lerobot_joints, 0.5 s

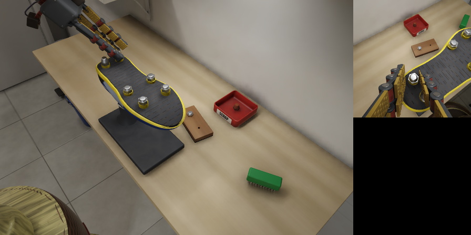R joints -38 -23 26 108 -39 60 85, 465 151 245, 52 -29 -81, -48 -88 1, 27. Torso joints 41. Camera 255 -395 632, 39 54 -75, 81 -59 -1
{"j1.pos": -38.4, "j2.pos": -22.8, "j3.pos": 25.9, "j4.pos": 107.8, "j5.pos": -39.3, "j6.pos": 60.0, "j7.pos": 84.7, "grip.pos": 20, "t1.pos": 40.7}

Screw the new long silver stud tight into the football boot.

{"j1.pos": -24.8, "j2.pos": -30.3, "j3.pos": 22.1, "j4.pos": 118.1, "j5.pos": -16.9, "j6.pos": 36.6, "j7.pos": 27.4, "grip.pos": 9, "t1.pos": 40.8}
